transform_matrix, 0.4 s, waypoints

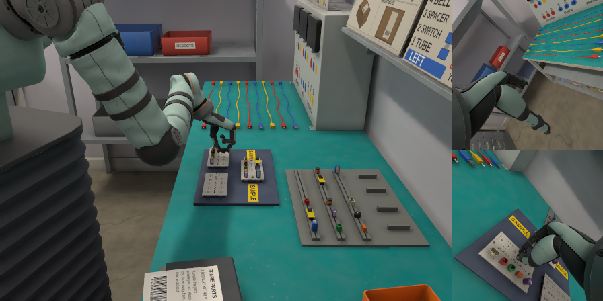R 446 -338 45, 0 0 -100, 35 -94 0, 5, tips 13 26 104, 13 50 105, 5 37 61. L 554 83 255, 0 0 -100, -100 0 0, 81, tips 13 10 103, 18 -89 104, 3 -89 105. Base. Camera -493 -743 511, 84 35 -42, 38 -92 -2
right matrix: 0.935 0.355 0.000 0.446 0.355 -0.935 -0.002 -0.338 -0.001 0.001 -1.000 0.045; gripper: 0.005; thumb: 0.013 0.026 0.104; index: 0.013 0.050 0.105; middle: 0.005 0.037 0.061
left matrix: 0.001 -1.000 -0.003 0.554 -1.000 -0.001 0.002 0.083 -0.002 0.003 -1.000 0.255; gripper: 0.081; thumb: 0.013 0.010 0.103; index: 0.018 -0.089 0.104; middle: 0.003 -0.089 0.105
base: 0.000 0.000 0.000

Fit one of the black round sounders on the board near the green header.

right matrix: 0.935 0.355 0.001 0.446 0.355 -0.935 0.002 -0.338 0.002 -0.001 -1.000 0.040; gripper: 0.002; thumb: 0.013 0.028 0.104; index: 0.013 0.049 0.105; middle: 0.005 0.037 0.060
left matrix: 0.001 -1.000 -0.002 0.554 -1.000 -0.001 0.002 0.083 -0.002 0.002 -1.000 0.255
